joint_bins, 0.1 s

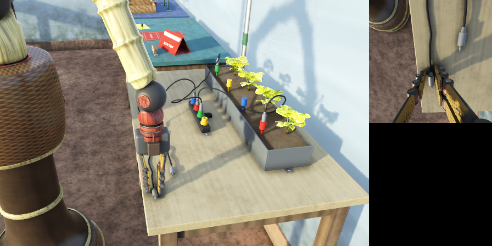R joints 64 53 13 87 -11 23 58, 297 -583 22, -5 -8 -100, 93 -37 -1, 20. Torso joints 361. Base. Camera -43 -1260 670, 47 72 -50, 84 -54 2

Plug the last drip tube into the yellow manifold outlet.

128 128 128 128 128 128 128 0 128 128 128 128
